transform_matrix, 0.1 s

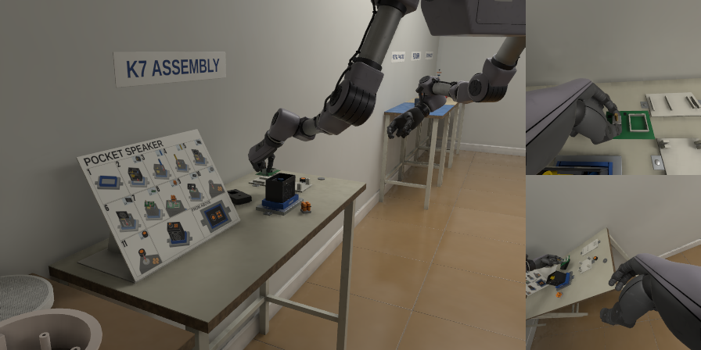R 475 -77 194, -66 63 -41, 75 48 -46, 43, tips 15 18 124, 23 76 126, 5 76 125, -11 40 66, -27 37 59. L 412 471 96, 35 -32 -88, -43 -89 15, 1, tips 13 -35 124, 22 -59 125, 5 -44 66, -12 -41 58, -27 -38 53. Base. Camera -999 869 491, 93 -26 -27, -27 -96 0
right matrix: 0.091 0.745 -0.660 0.475 0.607 0.484 0.630 -0.077 0.789 -0.458 -0.408 0.194; gripper: 0.043; thumb: 0.015 0.018 0.124; index: 0.023 0.076 0.126; middle: 0.005 0.076 0.125; ring: -0.011 0.040 0.066; little: -0.027 0.037 0.059
left matrix: 0.833 -0.428 0.350 0.412 -0.326 -0.891 -0.315 0.471 0.447 0.149 -0.882 0.096; gripper: 0.001; thumb: 0.013 -0.035 0.124; index: 0.022 -0.059 0.125; middle: 0.005 -0.044 0.066; ring: -0.012 -0.041 0.058; little: -0.027 -0.038 0.053
base: 0.000 0.000 0.000

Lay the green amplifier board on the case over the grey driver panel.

right matrix: 0.091 0.746 -0.660 0.475 0.608 0.483 0.630 -0.077 0.789 -0.458 -0.409 0.193; thumb: 0.015 0.017 0.124; little: -0.027 0.037 0.060
left matrix: 0.836 -0.434 0.337 0.362 -0.307 -0.877 -0.368 0.469 0.455 0.204 -0.867 0.127; gripper: 0.000; thumb: 0.018 -0.051 0.119; index: 0.021 -0.043 0.119; middle: 0.005 -0.044 0.064; ring: -0.011 -0.041 0.057; little: -0.027 -0.039 0.052
